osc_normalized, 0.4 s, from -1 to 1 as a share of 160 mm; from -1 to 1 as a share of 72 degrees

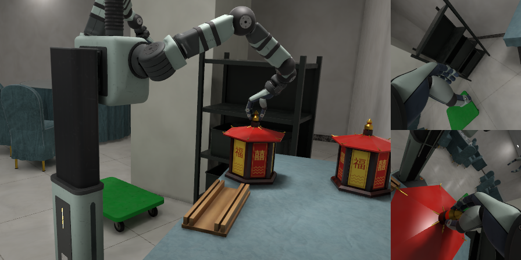R 455 -346 243, 0 1 -100, -28 96 1, 21, tips 12 23 104, 17 56 105, 3 56 105, -10 52 103. L 452 266 430, 0 -1 -100, -100 0 0, 51, tips 13 -7 104, 18 -71 105, 3 -71 105, -11 -71 102. Base. Camera -672 -1080 487, 71 66 -22, 69 -73 4

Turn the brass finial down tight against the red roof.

[0.009, 0.014, 0.002, 0.006, -0.002, -0.657, 0.85, 0.000, 0.000, 0.000, 0.000, 0.000, 0.000, 0.000, 0.000, 0.000, 0.000, 0.000, 0.000, 0.000, 0.000, 0.000, 0.000, 0.000, 0.000, -0.29, 0.000, 0.000, 0.000, 0.000, 0.000, 0.000, 0.000, 0.000, 0.000, 0.000, 0.000, 0.000, 0.000, 0.000, 0.000]
